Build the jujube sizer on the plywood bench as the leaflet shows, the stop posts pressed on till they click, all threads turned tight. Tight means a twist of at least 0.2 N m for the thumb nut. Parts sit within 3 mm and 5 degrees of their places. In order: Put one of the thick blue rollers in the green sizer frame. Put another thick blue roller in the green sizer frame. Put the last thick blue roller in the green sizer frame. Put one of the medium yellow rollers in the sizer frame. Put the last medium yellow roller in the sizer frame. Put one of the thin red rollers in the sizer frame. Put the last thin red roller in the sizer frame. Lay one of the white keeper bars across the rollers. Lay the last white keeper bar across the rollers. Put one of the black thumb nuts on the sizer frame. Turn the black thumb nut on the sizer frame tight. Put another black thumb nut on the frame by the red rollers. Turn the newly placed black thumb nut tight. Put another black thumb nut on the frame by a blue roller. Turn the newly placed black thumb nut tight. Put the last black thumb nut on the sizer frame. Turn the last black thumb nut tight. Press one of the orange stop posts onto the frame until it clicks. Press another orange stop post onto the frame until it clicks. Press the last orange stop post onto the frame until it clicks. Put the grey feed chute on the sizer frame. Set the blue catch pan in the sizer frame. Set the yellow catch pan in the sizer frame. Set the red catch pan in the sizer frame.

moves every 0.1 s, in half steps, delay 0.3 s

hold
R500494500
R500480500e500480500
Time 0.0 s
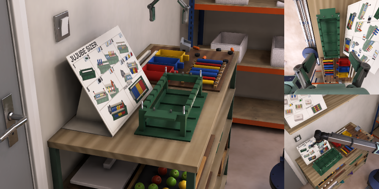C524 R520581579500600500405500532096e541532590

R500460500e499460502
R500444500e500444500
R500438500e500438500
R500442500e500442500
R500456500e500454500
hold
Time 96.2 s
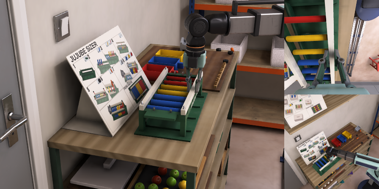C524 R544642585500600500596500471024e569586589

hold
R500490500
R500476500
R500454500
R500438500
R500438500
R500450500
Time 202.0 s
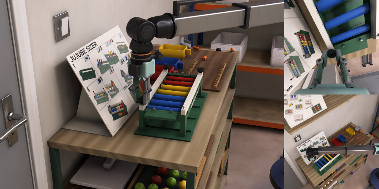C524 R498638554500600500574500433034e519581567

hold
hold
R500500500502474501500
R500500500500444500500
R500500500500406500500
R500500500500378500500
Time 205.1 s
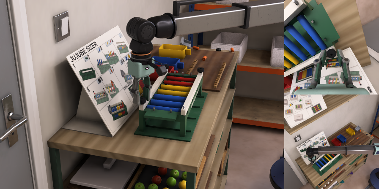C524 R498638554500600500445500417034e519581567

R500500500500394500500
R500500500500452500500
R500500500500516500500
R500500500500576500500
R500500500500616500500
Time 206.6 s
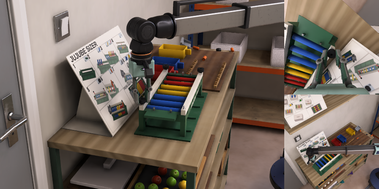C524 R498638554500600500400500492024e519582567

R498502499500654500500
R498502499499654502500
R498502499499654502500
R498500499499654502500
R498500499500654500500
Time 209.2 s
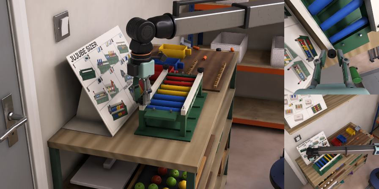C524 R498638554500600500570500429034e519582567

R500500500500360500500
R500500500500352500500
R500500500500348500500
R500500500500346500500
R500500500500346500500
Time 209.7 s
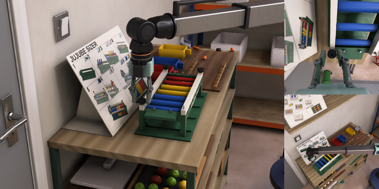C524 R498638554500600500600500498034e519582567

R500500500500346500500
R500500500500346500500
R500500500500346500500
R500500500500346500500
R500500500500346500500
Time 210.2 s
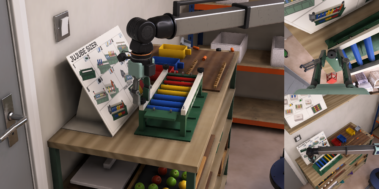C524 R498638554500600500552500585034e519582567

R500500500502346501500
R500500500502346501500
R500500500502346501500
R500500500501346498500
R500500500501346498500
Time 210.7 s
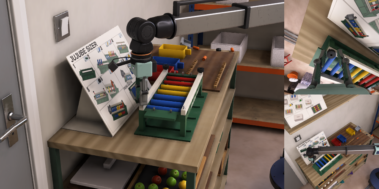C524 R498638554499600500453500588034e519582567

R500500500501348498500
R500500500500348500500
R500500500500346500500
R500500500500346500500
R500500500500346500500
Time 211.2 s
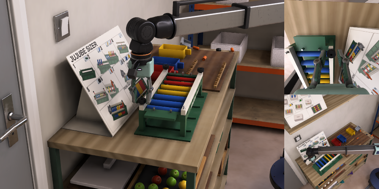C524 R498638554500600500400500505034e519582567

R500500500500346500500
R500500500500346500500
R500500500500346500500
R500500500500350500466
R500500500500366500500
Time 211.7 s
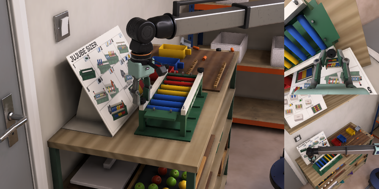C524 R498638554500600500445500416034e519582567

R500500500500394500500
R500500500500454500500
R500500500500516500500
R500500500500576500500
R500502500500616500500
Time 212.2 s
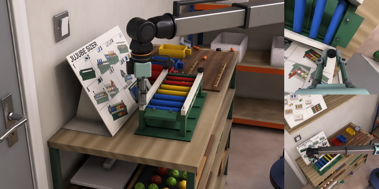C524 R498638554500600500523500403024e519582567

R500502500500640500500
R500500500500648500500
R500502500500652500500
R500502500500654500500
R500502500500654500500
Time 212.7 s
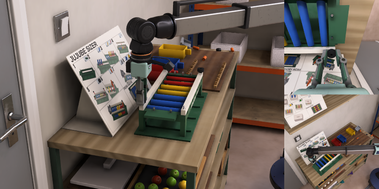C524 R498638554500600500456500410024e519582567

R500502500500654500500
R498502499500654500500
R498500499500654500500
R498502499499654502500
R498502499499654502500
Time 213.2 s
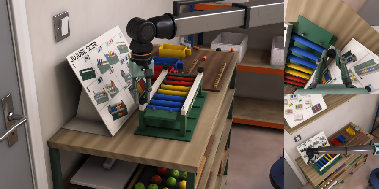C524 R498638554500600500400500492024e519582567

R498502499499654502500
R498502499499654502500
R498502499500654500500
R498500499502654501500
R496500499502654501500
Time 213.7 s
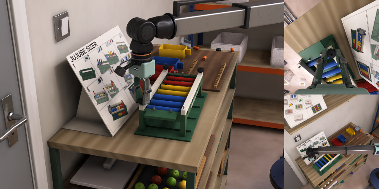C524 R498638554500600500443500582024e519582567

R496502499502654501500
R497502501501654503500
R497502501501654503500
R497500501501654503500
R497500501500654500500
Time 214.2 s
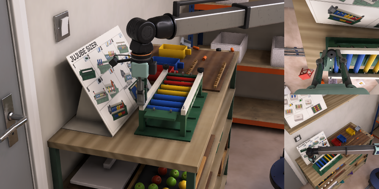C524 R498638554500600500541500591024e519582567

R497500501500654500500
R497500501500654500500
R497502501500654500500
R497502501500650500500
R499500502502634501500
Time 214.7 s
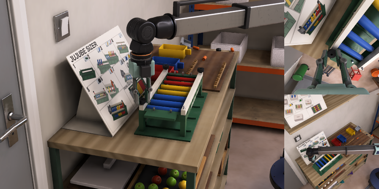C524 R498638553500600500599500511024e519582567

R499500502502610501510
R499500502502574501500
hold
hold
hold
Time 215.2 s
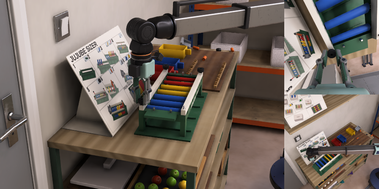C524 R498638554500600500574500433034e519582567

hold
hold
R500500500500474500500
R500500500500446500500
R500500500500408500500
R500500500500382500500
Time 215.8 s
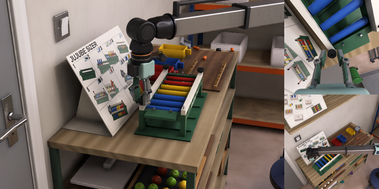C524 R498638554500600501570500429034e519582566

R500500500500364500500
R500500500500356500500
R500500500501354498500
R500500500501352498500
R500500500501352498500
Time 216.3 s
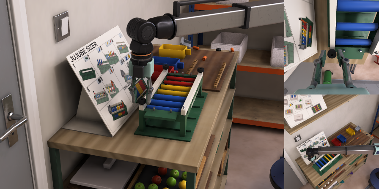C524 R498638554499600500600501496034e519582567

R500500500500352500500
R500500500500352500500
R500500500500352500500
R500500500500352500500
R500500500501352498500
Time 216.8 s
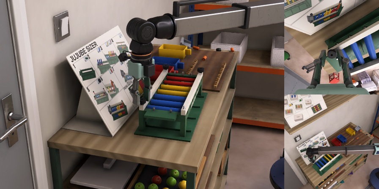C524 R498638554500600500558500582034e519582567

R500500500501352498500
R500500500501352498500
R500500500500352500500
R500500500500354500500
R500500500500354500500
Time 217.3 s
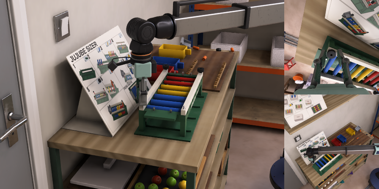C524 R498638554500600500463500593034e519582567

R500500500500352500500
R500500500500352500500
R500500500500352500500
R500500500500352500500
R500500500500352500500
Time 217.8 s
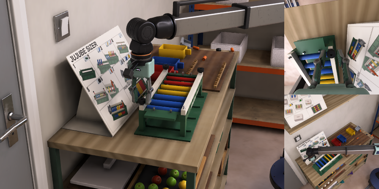C524 R498638554500600500402500519034e519582567

R500500500500352500500
R500500500500356500466
R500500500500372500500
R500500500500398500500
R500500500500454500500
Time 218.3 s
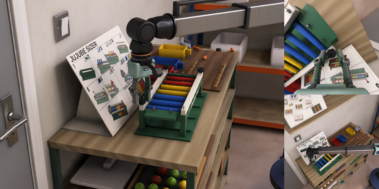C524 R498638554500600500430500428034e519582567

R500500500500514500500
R500502500500572500500
R500502500500612500500
R500502500500634500500
R500502500500644500500
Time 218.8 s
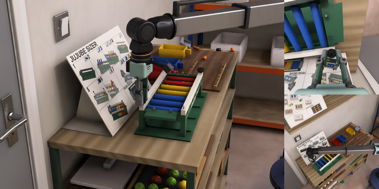C524 R498638554500600500452500413025e519582567

R501502498500646500500
R499502497500648500500
R499502497500648500500
R498502499500648500500
R498502499500648500500
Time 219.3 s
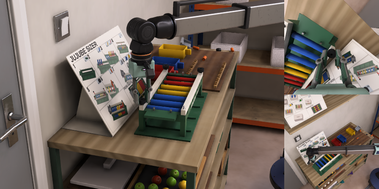C524 R498638554500600500401500487025e519582567

R498502499500648500500
R498502499500648500500
R496502499500648500500
R496502499499648502500
R498502499499648502500
